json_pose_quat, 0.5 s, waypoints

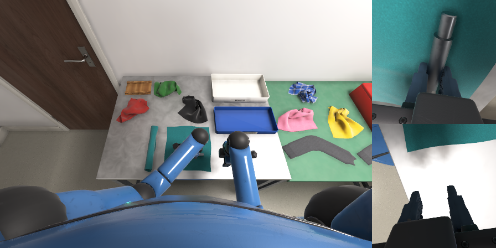R 345 -191 82, 0 0 -100, 100 -2 0, 40. L 398 -12 17, 1 21 -98, -100 3 0, 22. Base. Head 0 60. Camera 98 0 865, 50 0 -87, 0 -100 0
{"right": {"position": [0.345, -0.191, 0.082], "rotation": [0.002, -0.716, -0.698, 0.000], "gripper": 0.040}, "left": {"position": [0.398, -0.012, 0.017], "rotation": [0.076, -0.694, 0.712, 0.072], "gripper": 0.022}, "base": [0.000, 0.000, 0.000], "head": [-0.001, 1.050]}

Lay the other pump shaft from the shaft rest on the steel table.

{"right": {"position": [0.344, -0.190, 0.082]}, "left": {"position": [0.398, -0.012, 0.016], "rotation": [0.076, -0.694, 0.712, 0.071], "gripper": 0.040}}
